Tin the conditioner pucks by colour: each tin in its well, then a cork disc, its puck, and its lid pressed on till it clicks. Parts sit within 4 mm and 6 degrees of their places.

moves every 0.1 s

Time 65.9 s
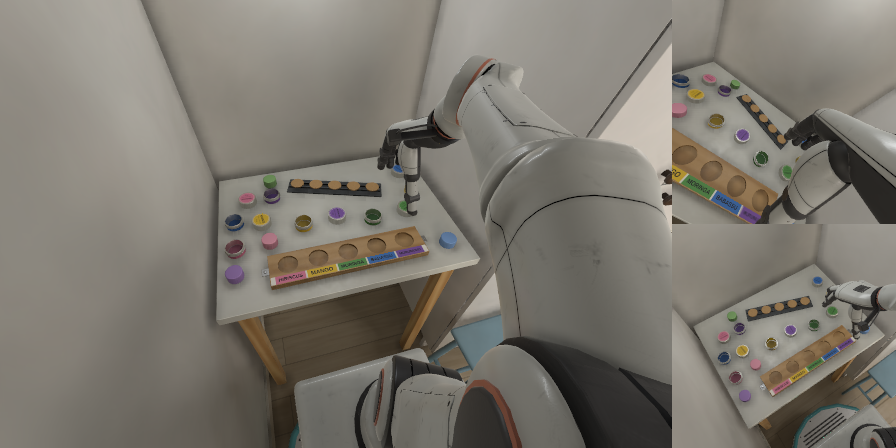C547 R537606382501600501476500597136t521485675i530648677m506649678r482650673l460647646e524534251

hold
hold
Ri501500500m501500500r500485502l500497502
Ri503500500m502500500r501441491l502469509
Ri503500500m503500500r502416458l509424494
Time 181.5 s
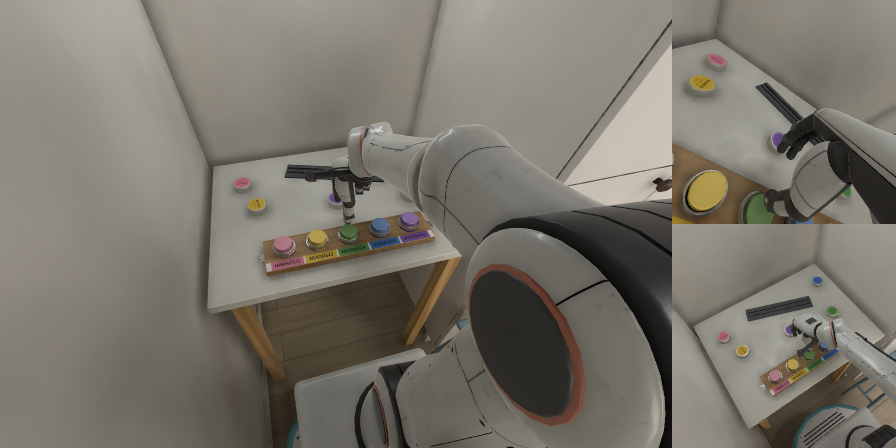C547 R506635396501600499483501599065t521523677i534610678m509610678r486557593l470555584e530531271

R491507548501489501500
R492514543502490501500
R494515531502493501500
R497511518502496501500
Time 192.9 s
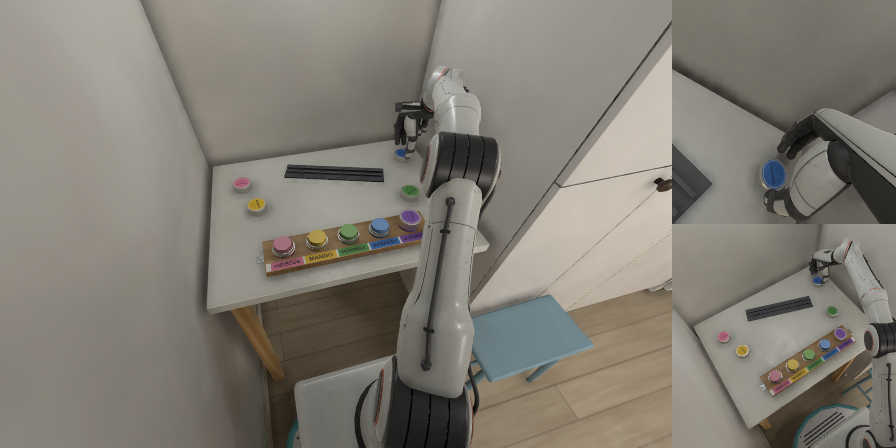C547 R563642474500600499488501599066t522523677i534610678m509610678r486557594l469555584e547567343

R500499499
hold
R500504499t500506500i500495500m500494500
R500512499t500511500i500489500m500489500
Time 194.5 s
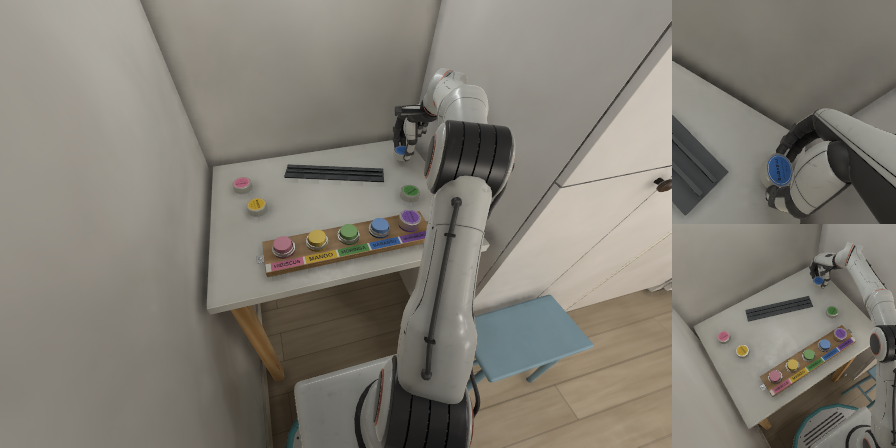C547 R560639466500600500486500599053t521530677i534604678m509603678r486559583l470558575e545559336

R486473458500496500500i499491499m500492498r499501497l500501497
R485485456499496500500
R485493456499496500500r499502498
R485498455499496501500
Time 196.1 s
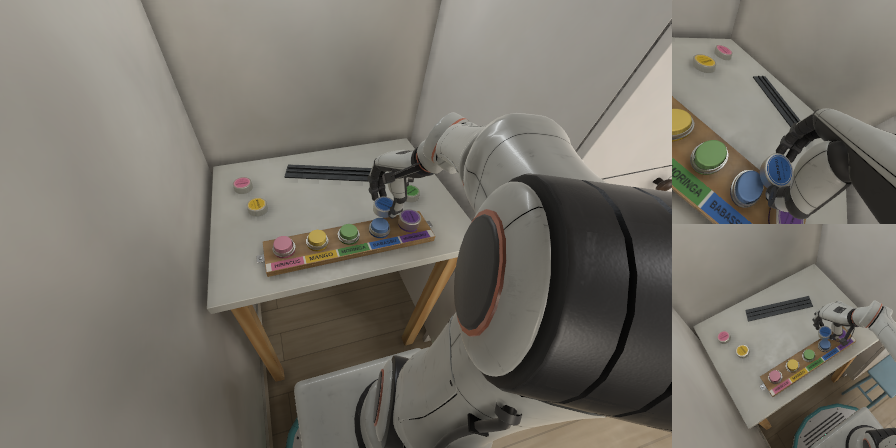C547 R534633392500600501463499593052t521530677i534604678m509603678r485560580l469559572e529531271

R490501469499497500500
R493502479498498500500
R496502488498498501500
R498502495t502516497r500501499
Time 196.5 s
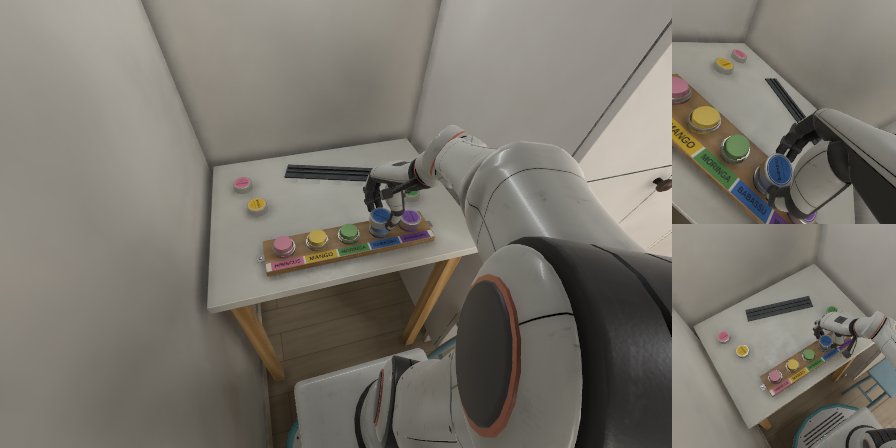C547 R531634384500600501460499592052t521530677i534604678m509603678r485560580l469559572e527532262

hold
hold
R501499500
hold
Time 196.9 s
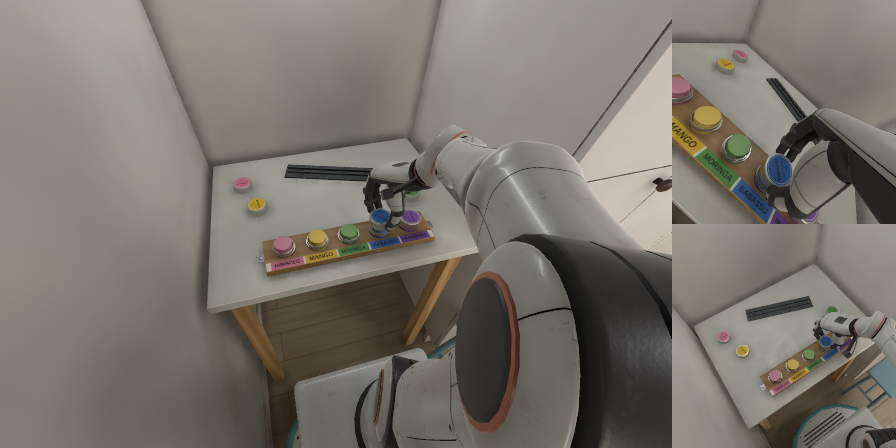C547 R531634384500600500460500591052t522529677i534604678m509602678r486561579l469559572e527532262

R501502500
R502505501
R502508501
R501510500
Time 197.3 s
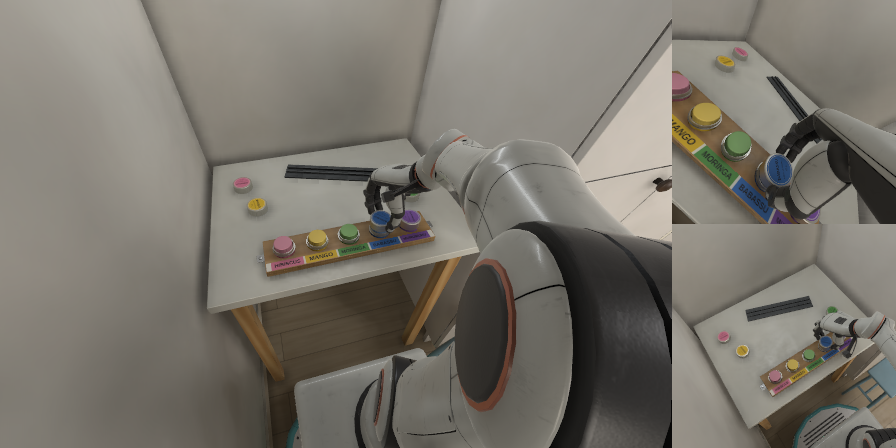C547 R532636384500600500460500591052t522529677i534604678m509602678r486561579l469559572e527531264

R501510499
R501508499
R500505500t501508499i499495499m500496499
R500504500t499500500i500499500m500499500
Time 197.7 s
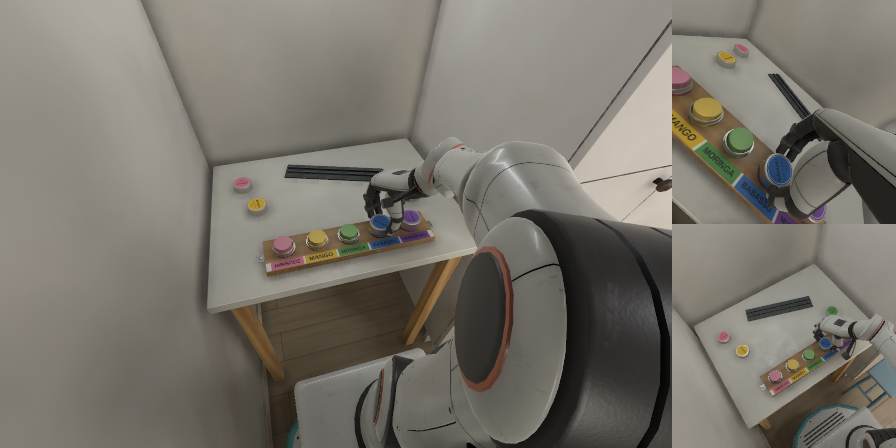C547 R532640384500600500460500591053t522529677i534604678m509603678r486561579l469559572e528531265

R500502500t500499500i500501500m500501500
Rt500499500i500502500m500502500
R500500499t500499500i500503500m500503500
Rt500498500i500503500m500503500
R500500500t500497500
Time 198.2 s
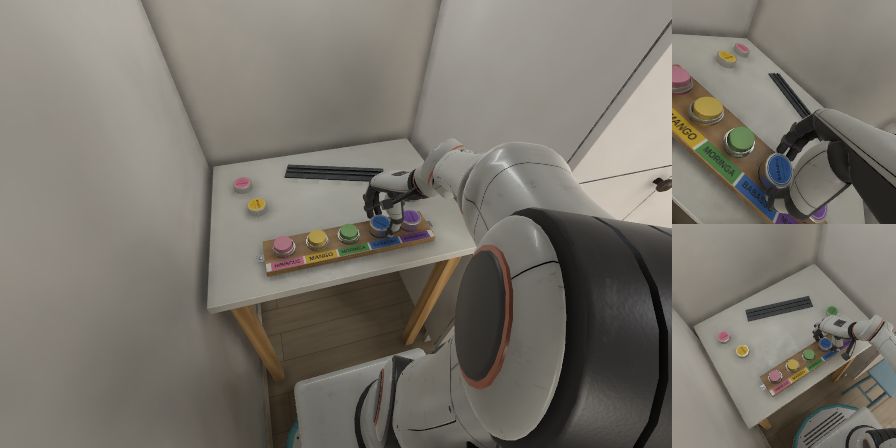C547 R532641384500600500460500591060t522526677i534607678m509606678r486561579l469559572e528531266

R500497500t500498500r500498505l501498504
R500493500m500501500l500498504
R500490500t499508500i500493500m500494500r500497513l501497512
R500489500t500513500i500488500m500488500l501498509
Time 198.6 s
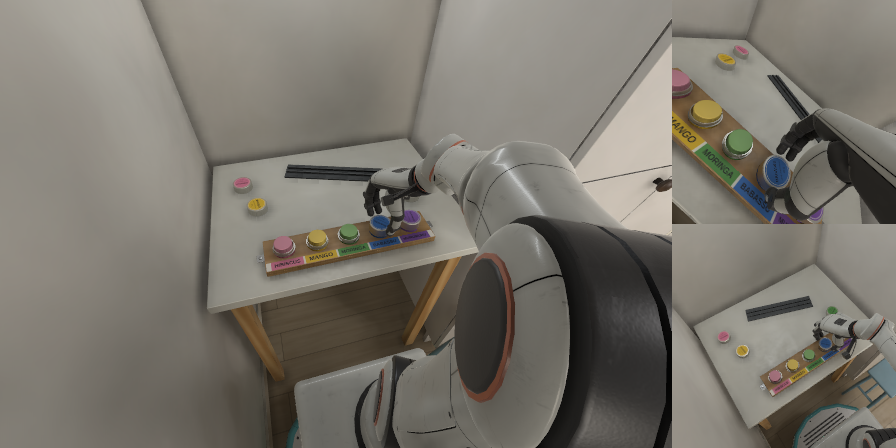C547 R532638384500600500460500591054t521529677i534604678m509604678r486557589l469555581e528531265

R500491500t500513500i500487500m500488500
R499494499t500511500i500488500m500488500
R499497499t500502499i500497499m500499499
Rt500507498i499495499m500496499r500500498l501501498
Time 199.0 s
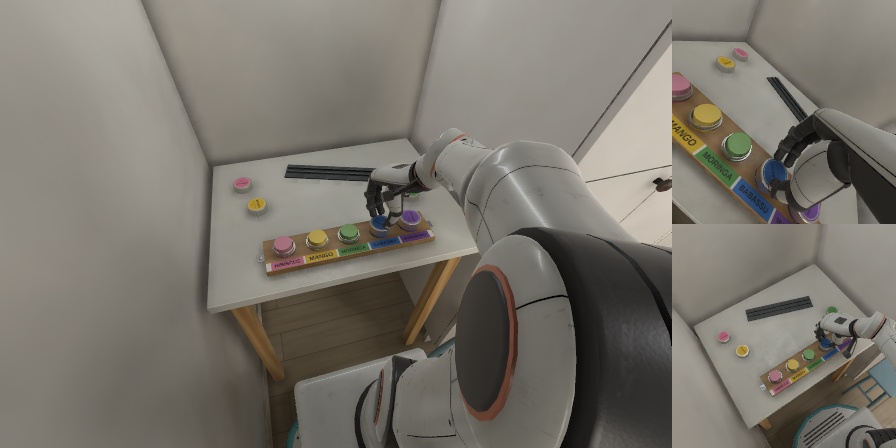C547 R532635384500600500460500591031t522540676i534592678m509593677r486557593l470555584e527531263

Rt500501500i500498500m500498500r500500501l501500500
Rt500502501r500500501l500500501
R500501500t500498500m500501500l500500501
R500502500t500506499i499496499m500497499r500500498l500500499
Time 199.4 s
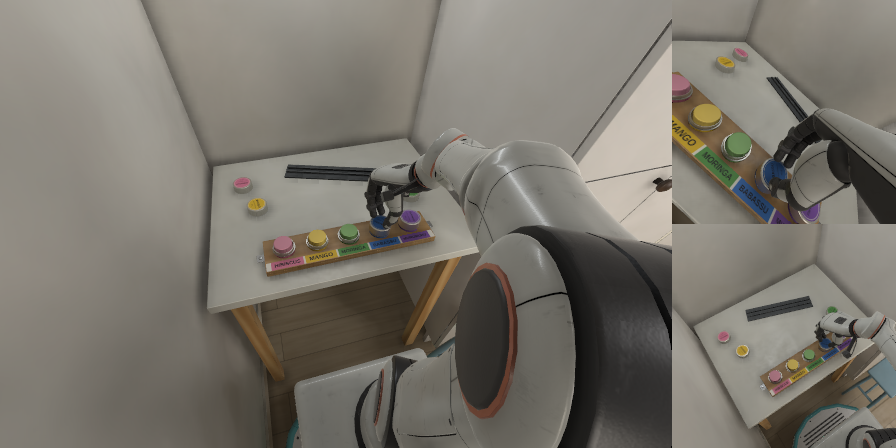C547 R532636384500600500460500591027t522542676i534590678m509591677r486557594l470555585e527531263

R500504499t500501500i500499500m500499500r500499500l501500500
R500506499r500500501
R500508500i500502501r500500501
R500513499
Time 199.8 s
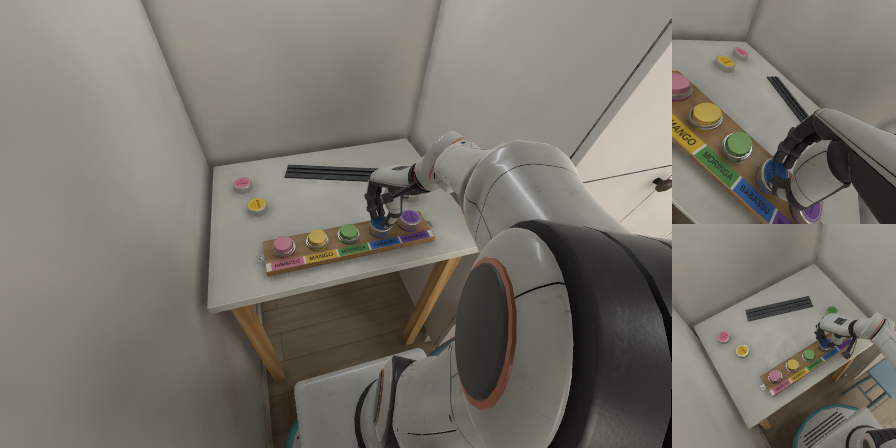C547 R532637384499600500460499592022t522545676i533586678m509589677r486557594l470555585e527531264

R500517499t499498501i500504501m500501501
R500521499
R500523499t499498501i501505501
R500524499i501506501m500502501
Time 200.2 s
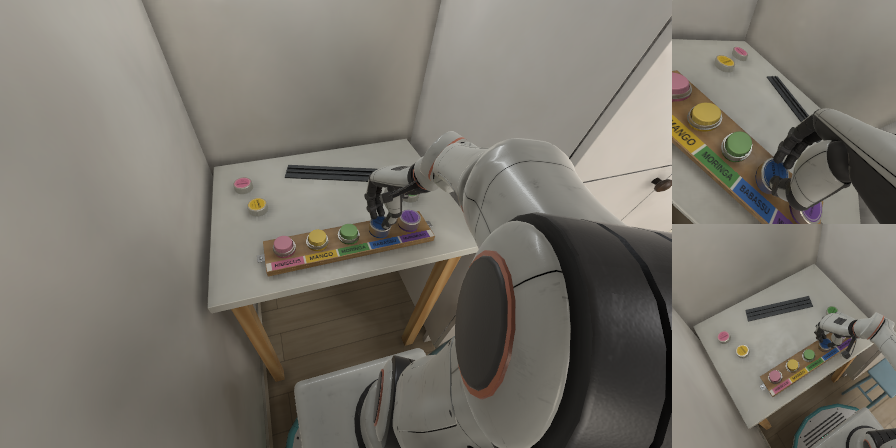C547 R532637385499600500460500592022t522545676i533586677m509588677r486557594l470555585e528531266

Rt499497501
R500524498i501507501
Ri501507502
Rt499501500i500502501m500500501l500500499
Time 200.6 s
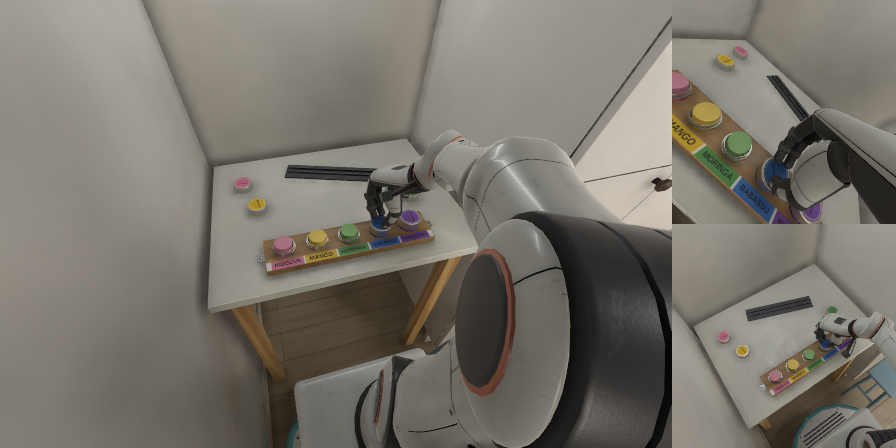C547 R532637385500600499460500592022t522545676i533587677m509589677r486557594l470555585e528531266

Rt500507499i500499500m500497499r500500496l500501497
R500519498t500513497i499496499m500495498l501500496
R500511498r500500496l501501496
R500502499t500509498i499498500m500499500l501500498
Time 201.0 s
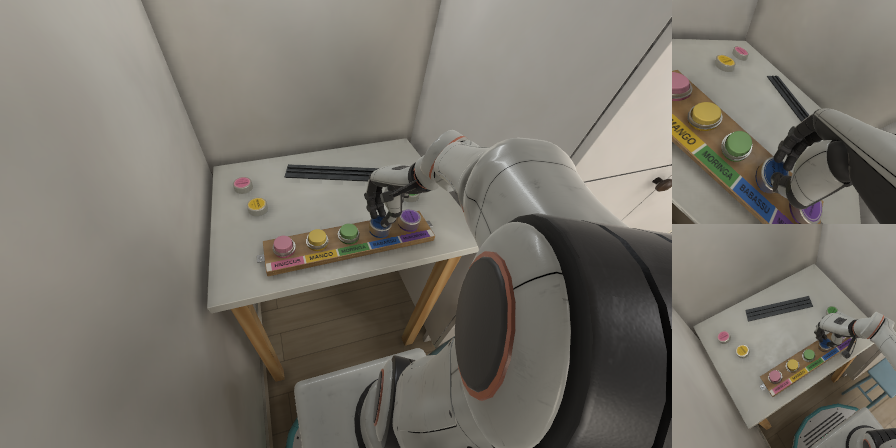C547 R532637384499600500460500591010t522554674i533587677m509584675r486557589l470556580e528531265

R500494499t499492501i500507501m500511502r500500501l500500501
R504491504501501499500t499473503i501517501m500522502r500500503l500500502
R510493514501502499500t499470503i501522501m500523502l500500503
R517498524500503500500r500500503
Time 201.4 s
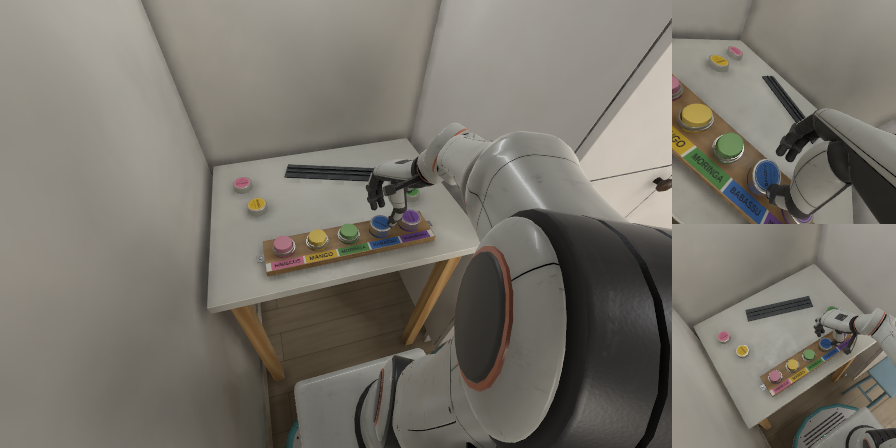C547 R535634388500600500461500592057t521528677i534606678m509607678r486557592l470556583e528531266

R524499533500504500500l500500502
R528500538500505500500
R529500541500505500500
R529500541501505499500
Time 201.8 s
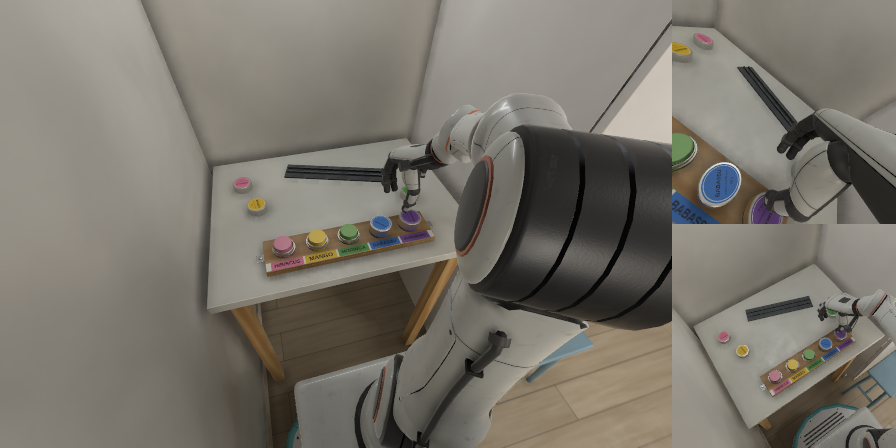C547 R547635404499600499468501595066t521523677i534609678m509610678r486557593l470556584e533531282

R529500541501505499500
R527506538501505499500
R525514534502505499500
R519517527502504499500
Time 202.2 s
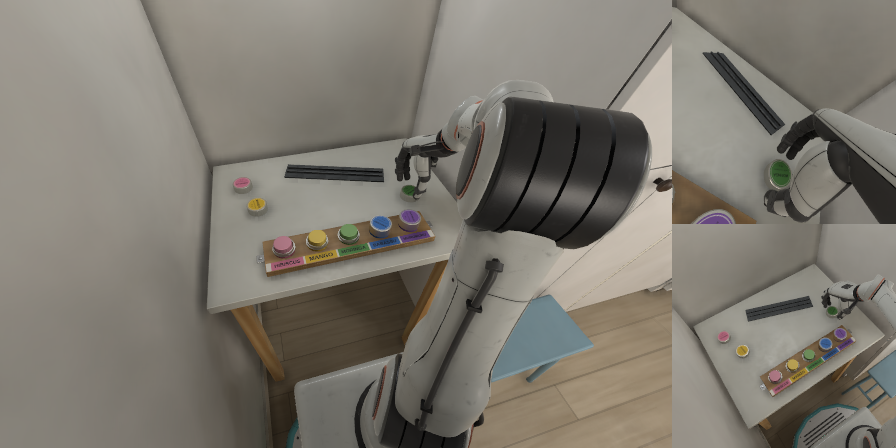C547 R558639420500600499475501597066t521523677i534609678m509610678r486557593l470556584e539535298

R513513517
R506508509
R502502503502501499500
hold
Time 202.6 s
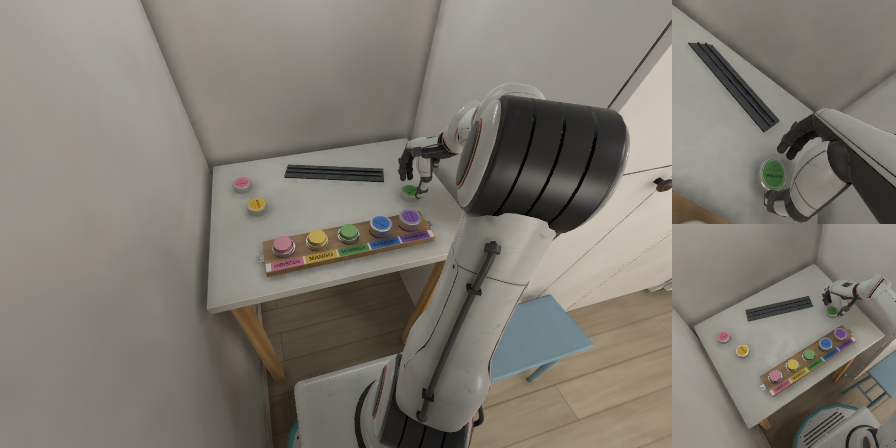C547 R561642424500600500476500597066t521523677i534609678m509610678r486557593l470556584e541537304

hold
hold
R500500499500500500500
R500501499t500506500i500497500m500497500
R500508499t500508500i500492500m500491500
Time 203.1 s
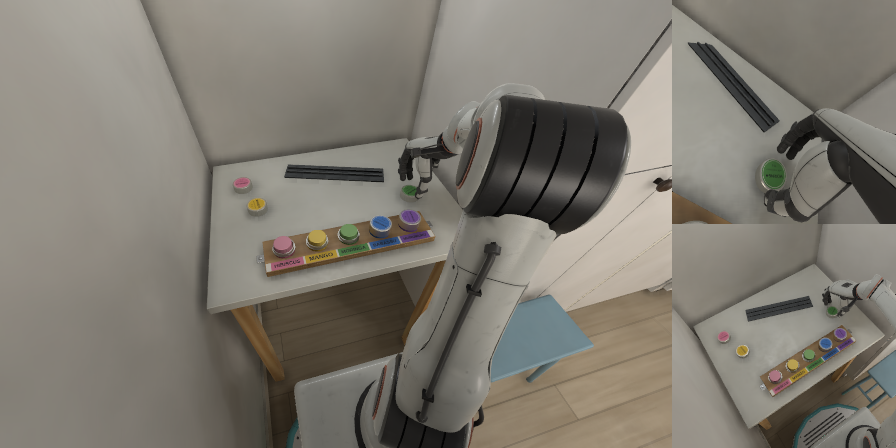C547 R561642424500600500476500597064t521524677i534609678m509609678r486557593l470556584e541537304

R501516498t500507500i500490500m500490500
R501516498t500505500i500495500m500495500
R500511499t500500499i499500500
Rt501507498i499497499m500498499r500500499l501500499
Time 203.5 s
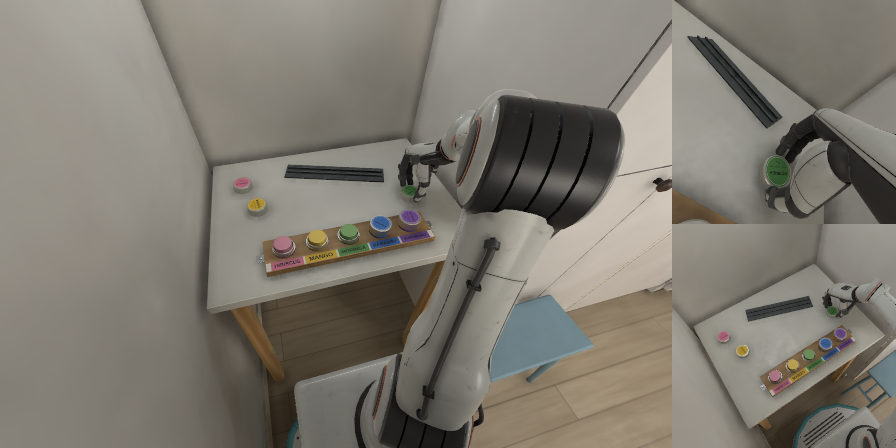C547 R561647424500600500476500597054t521528677i534604678m509602678r486557593l470556584e542538306

Rt501510498i499495499m500496499r500501496l501500497
Rt501511499i500494499r500500496l501500496
Rt501512499m500496499r500500496
R499499498t501513498i499493499r500500496l500501497
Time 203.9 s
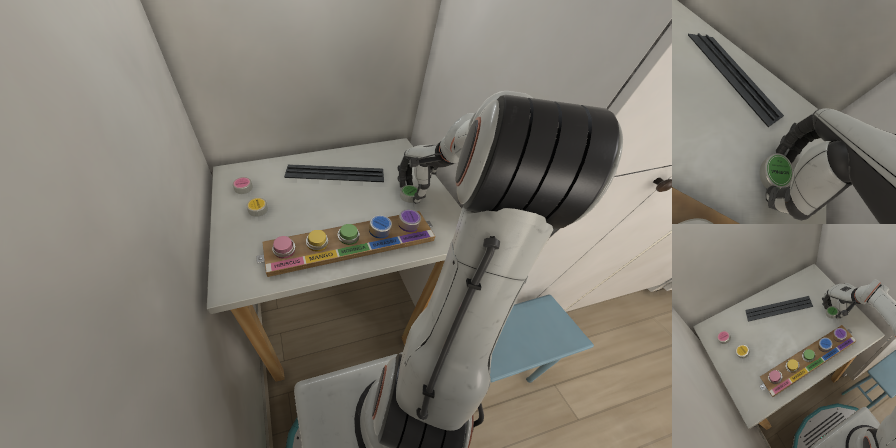C547 R561648424500600500476500597053t521529677i534603678m509602678r486557589l470556580e542538306

R496493495m500495499r500500496l500501497
R490485491500501500500t501514498i499492499m500494499r499501496l500501497
R482472484500502500500t501515498i499491499m500493498r499501496l500501497
R475466476500502500500t502516498r500501496l500501497
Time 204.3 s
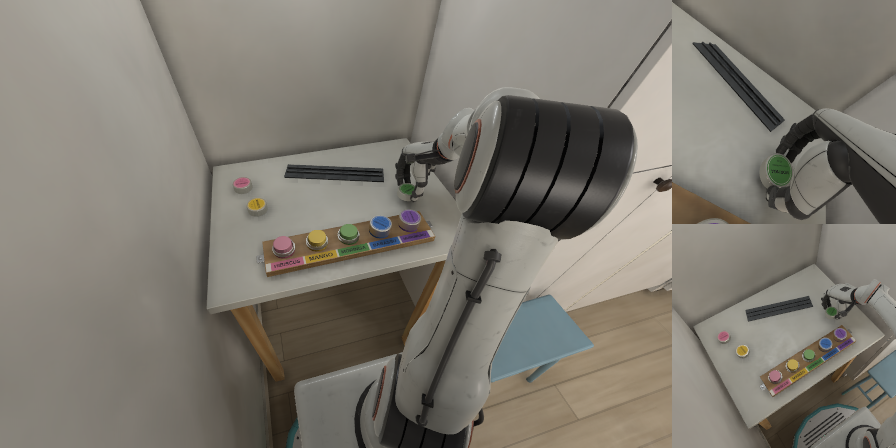C547 R557642420500600500478500597052t521529677i534604678m509602678r486557584l469558577e539535299

R470470471500503500500
R467481469499503500500t502516497r500502497l500501497
R465491468499503500500
R466497468499503500500
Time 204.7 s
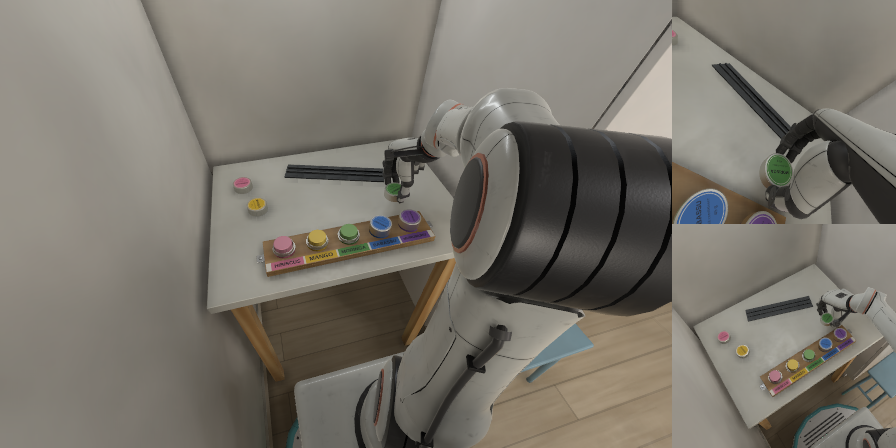C547 R543633408501600501483499598052t522529677i534604678m509601678r486559581l469559573e532531282

R465500468499503501500t501516497i499490498r499502499
R466499469499503501500
R466499468499503500500
R466499468499503500500
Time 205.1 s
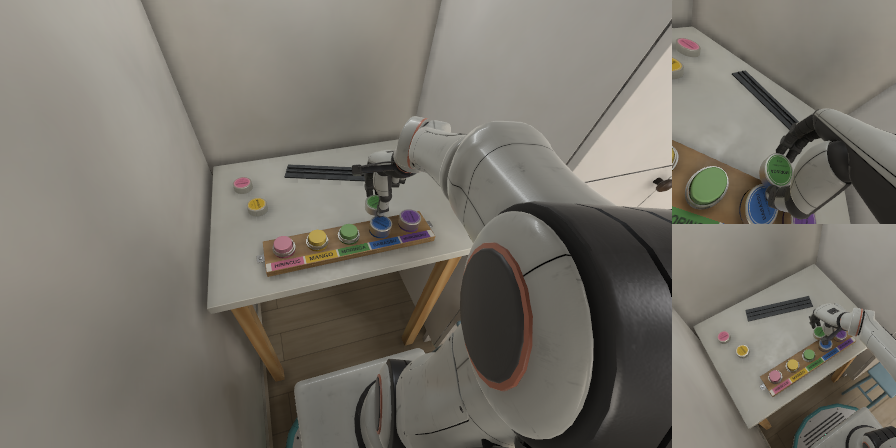C547 R528633394501600501488499599052t522529677i534603678m509601678r485561580l469559573e529531265

R466500469499503501500
R468500471499503501500
R474501476499502500500
R479501481499502500500
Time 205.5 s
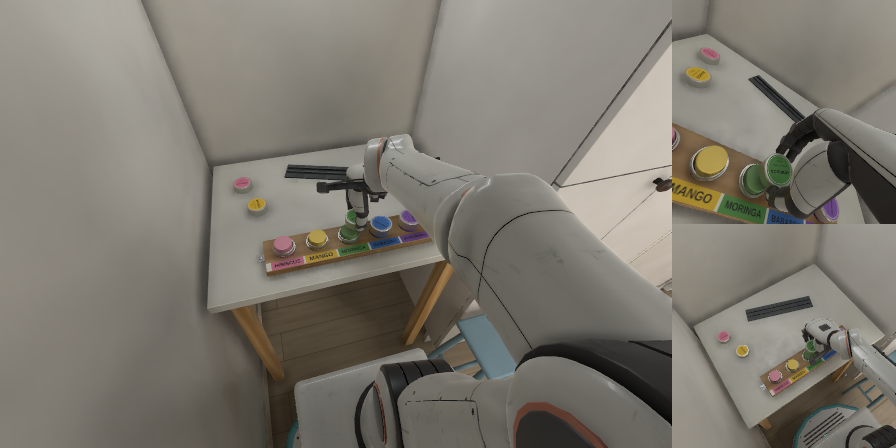C547 R514633382501600501492499600052t522529677i534603678m509601678r485561580l469559573e532533252

R487502488
R493503494
hold
R500500500499500501500
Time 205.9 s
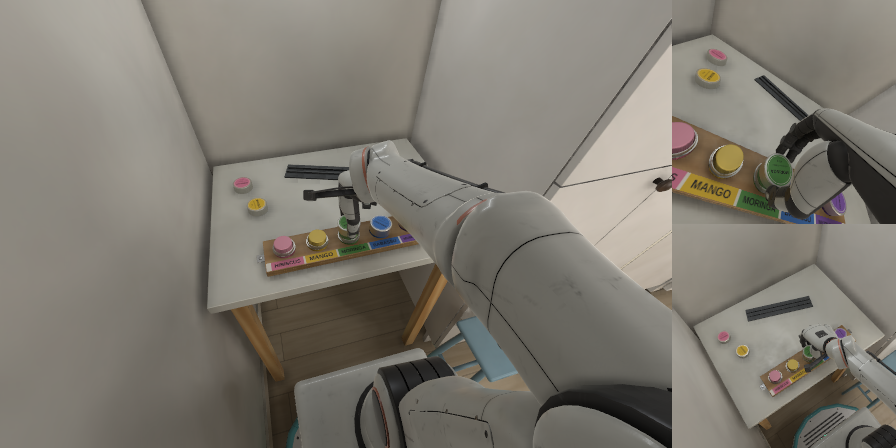C547 R510634378501600501493499600052t522529677i534603678m509601678r485561580l469559573e534534250

hold
R500500500
R500501500
R500504500
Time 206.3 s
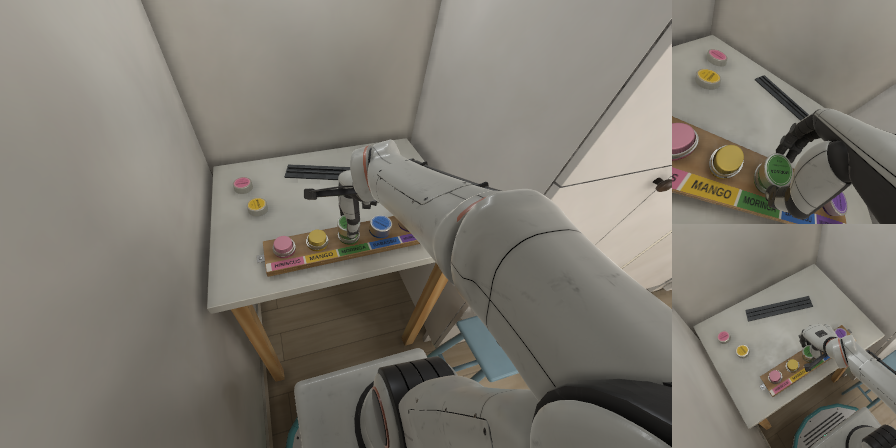C547 R510634379500600500493500600052t522529677i534603678m509601678r485561580l469559573e534534251

R501507500
R501509500
R501510500
R500509500
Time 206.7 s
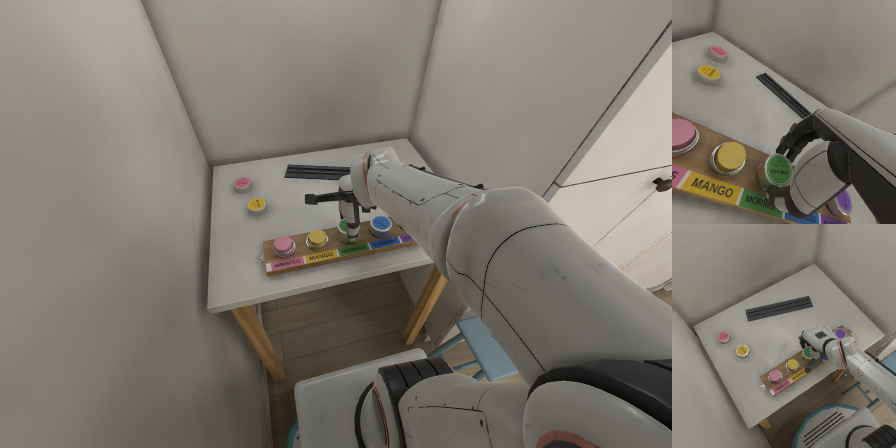C547 R510637379500600500493500600052t522529677i534603678m509601678r485561580l469559573e534533252

R500507500t500512498i499493499m500495499
R501505499t500504500i500498500m500498500
R501503500t500499500i500501500m500501500
R500501500i500501500m500501500
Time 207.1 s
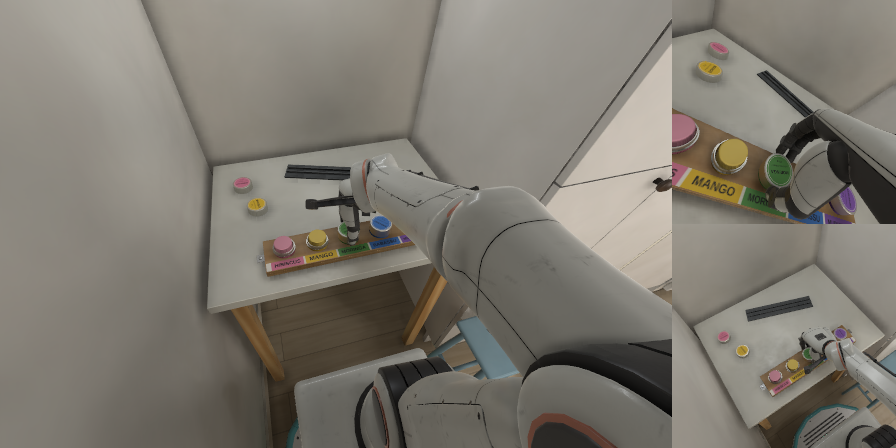C547 R510640379500600500493500600054t521528677i534604678m509602678r485561580l469559573e533533253

Rt501499500i500502500m500502500
Rt501498500i500503500m500503500
Rt500496500i500504500m500504500
Rt500497500r500500501l500500501
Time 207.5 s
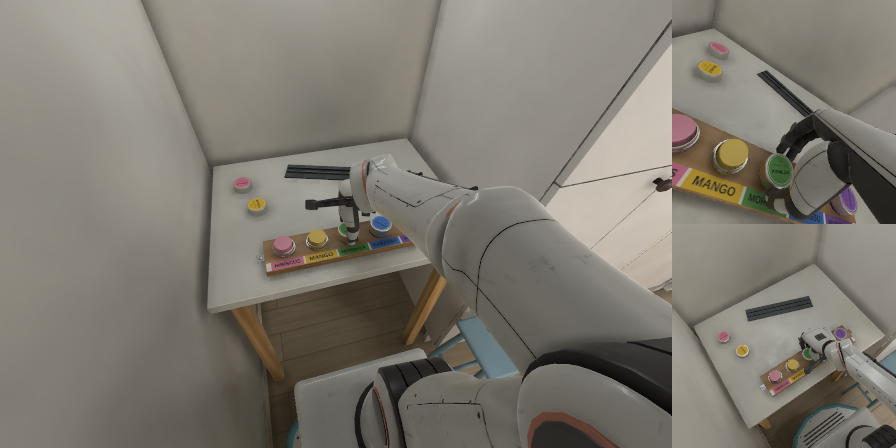C547 R510641379500600500493500600059t522526677i534607678m509605678r485561580l469559573e533533253

R501499500t500499500i500501500m500503500r500498506l500500504
R501495500t500501500i500499500m500501500r500498505l500499505
R500490500t500505500i499496500m500496500r500497512l502496511
R500488500t500510500i499491500m500490500
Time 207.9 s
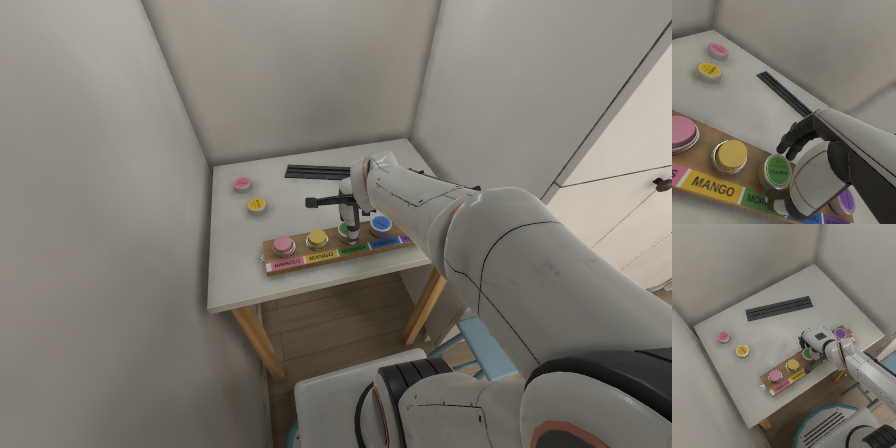C547 R510639378500600500493500600061t522525677i534607678m509607678r486558587l469557579e534533252

R500489500t500513500i500487500m500487500
R500492500t500512500i500486500m500487500
R500495500t500510500i500493500m500494500
Rt500504499i500494499m500495499
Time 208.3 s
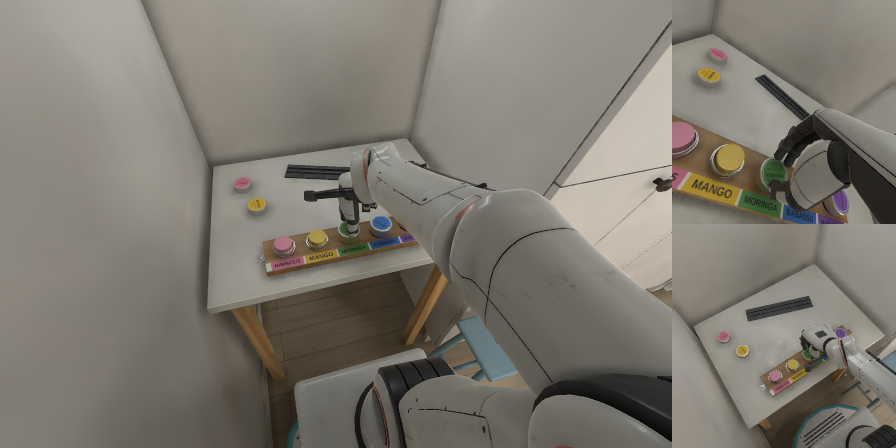C547 R510635378500600500493500600031t522540677i534592679m509592678r486557594l470555585e534534251

Rt500500499i500498499m500498499
Rt500503499i500496499m500496499r500500499l500501499
R500501500t499500500i500499500m500499500r500500501l500501500
R500502500t500501500r501500500
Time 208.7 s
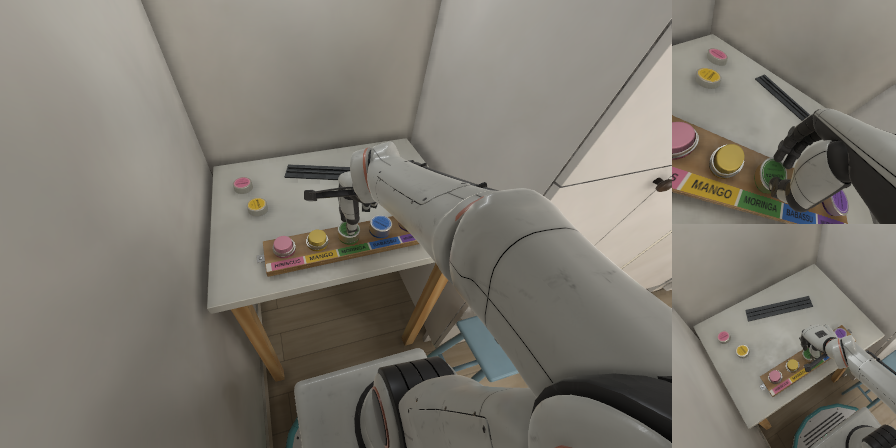C547 R510635379500600500493500600025t522543676i534589678m509588677r486557593l470556584e534534251

R500503500t500506499i499497500m500497499r500501497l501500498
R501505499t500500501i500501500m499500500r500501500l501500500
R501507499t500505499i500498499m500498499r500500499l500500499
R501509499t500498501i501502501m500502501r500499502l500500501
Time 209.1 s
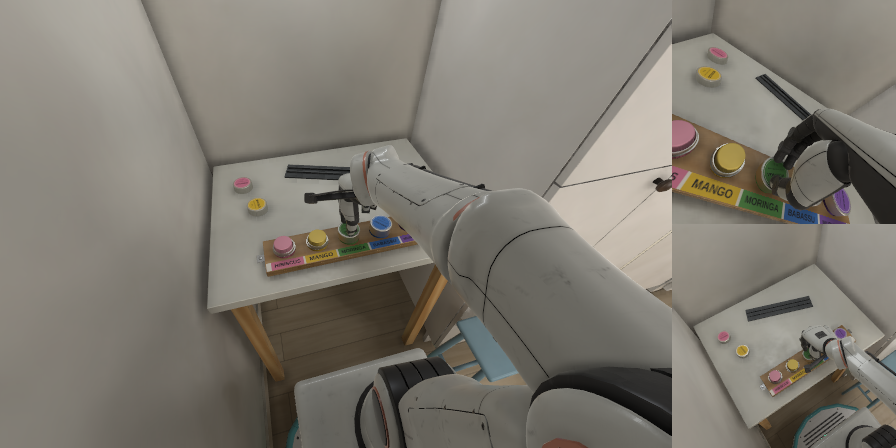C547 R510636379500600500493500600021t522546676i533587677m509588677r486558593l470556584e534534252

R501514499t499497501
R501518499i500503501m500502501
R500522498i500504501m500502501
R501523498i501505501
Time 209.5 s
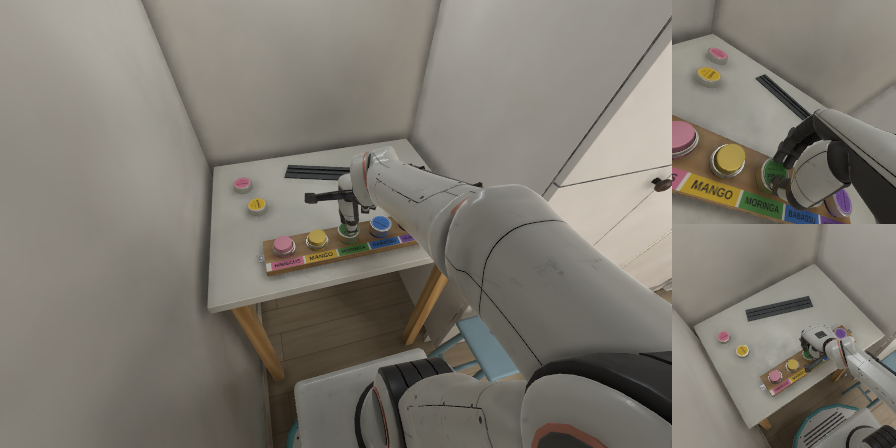C547 R509637380499600500493500600021t521545676i533586677m509588677r486557594l470556584e533533253

Rt500497501m500503501
Ri502506501
Rt500497502i502507502
R502523497m500504502
Rt501501500i500502501m500501500
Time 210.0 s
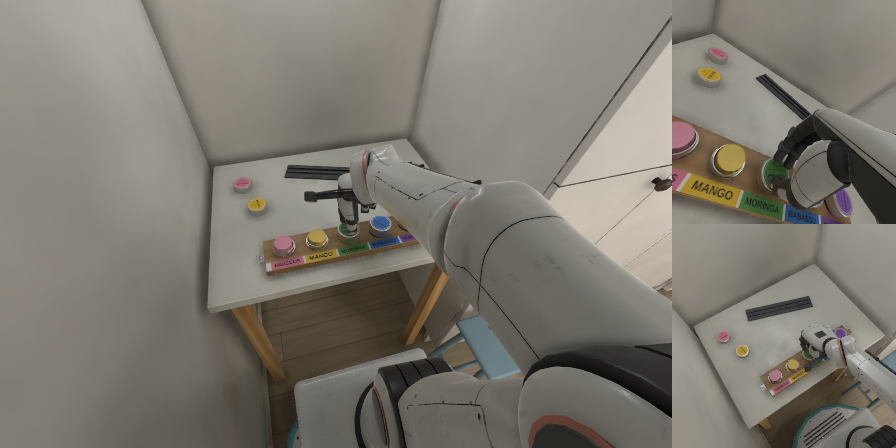C547 R509637380499600500493500600022t521544676i534588677m509588677r486557594l470556584e533533254

R502522497t501507498i499498499m500497499r500501496l500500497
R502514497t502508498i499497499r500500496l501501496
R502504497t502507499i500498500m500498500r500500497l501501497
R501496499t501499500i500503501m500505501l501500500
